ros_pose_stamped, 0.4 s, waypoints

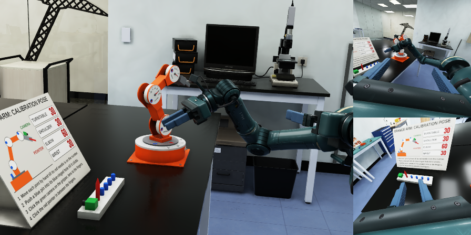R 607 -283 221, 88 12 -46, 12 -99 -1, 32. L 334 79 333, 14 -99 -7, -99 -13 -10, 110. Base. Camera 793 946 546, -16 -96 -24, -99 16 4
right_pose: {position: {x: 0.6070, y: -0.2832, z: 0.2209}, orientation: {x: -0.852, y: -0.049, z: -0.520, w: 0.038}}
right_gripper: {position: 0.0324}
left_pose: {position: {x: 0.3340, y: 0.0789, z: 0.3327}, orientation: {x: 0.526, y: -0.508, z: 0.536, w: 0.421}}
left_gripper: {position: 0.1100}
base: {forward: 0.0000, left: 0.0000, turn_left: 0.000}

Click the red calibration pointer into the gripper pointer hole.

right_pose: {position: {x: 0.7276, y: -0.2210, z: 0.1592}, orientation: {x: -0.853, y: -0.049, z: -0.519, w: 0.029}}
